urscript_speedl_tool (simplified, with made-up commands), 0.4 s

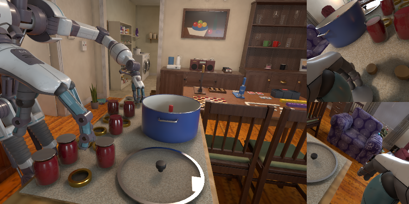R -191 178 318, 0 100 0, 99 0 -15, 119, tips 21 -14 152, 34 130 154, 9 130 155. L -98 400 1245, -1 100 0, -56 0 83, 40, tips 21 -28 153, 34 -87 154, 9 -90 154. Base. Camera 442, 1 32 95, 100 -4 0

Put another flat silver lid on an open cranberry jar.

right: speedl(in_tool([0.000, 0.000, 0.000, 0.00, 0.00, 0.00]), a=5)
right: rq_move(0)
right: set_thumb([0.000, 0.000, 0.000])
right: set_index([0.000, 0.000, 0.000])
right: set_middle([0.000, 0.000, 0.000])
left: speedl(in_tool([0.008, -0.013, -0.038, 0.00, 0.00, 0.00]), a=5)
left: rq_move(203)
left: set_thumb([0.000, -0.009, -0.003])
left: set_index([-0.002, 0.005, 0.000])
left: set_middle([0.000, 0.007, 0.000])
set_base([0.000, 0.000, 0.000])
